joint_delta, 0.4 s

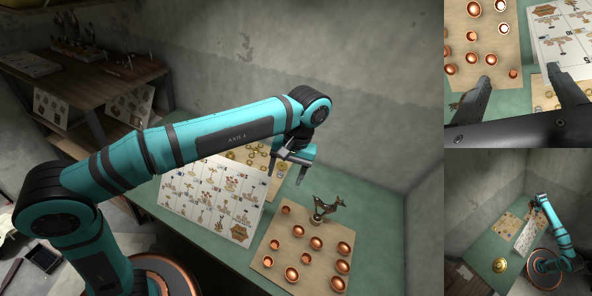R joints 54 -1 87 -5 99 -45, 369 -466 321, -12 1 -99, 18 98 -1, 72. Camera -76 -372 805, 72 16 -67, 24 -97 2

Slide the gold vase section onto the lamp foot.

R388528498503527681495
